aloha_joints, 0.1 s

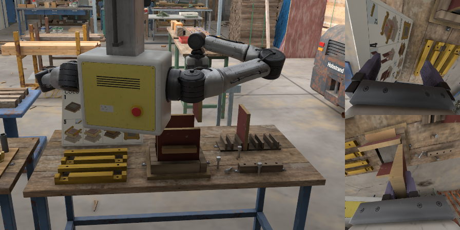R joints 99 54 -77 134 111 -102 66, 341 -209 399, -5 -3 -100, 30 -95 1, 18. L joints 66 48 -59 121 83 -101 -5, 450 199 288, 4 -13 -99, -95 -31 0, 94. Torso joints 359. Camera -1210 -423 826, 91 19 -36, 21 -98 2
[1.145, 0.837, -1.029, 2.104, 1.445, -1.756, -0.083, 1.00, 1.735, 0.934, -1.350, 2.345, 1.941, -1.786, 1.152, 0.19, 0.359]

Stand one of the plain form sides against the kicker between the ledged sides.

[1.145, 0.837, -1.029, 2.104, 1.444, -1.755, -0.084, 1.00, 1.729, 0.918, -1.352, 2.351, 1.945, -1.775, 1.174, 0.00, 0.359]
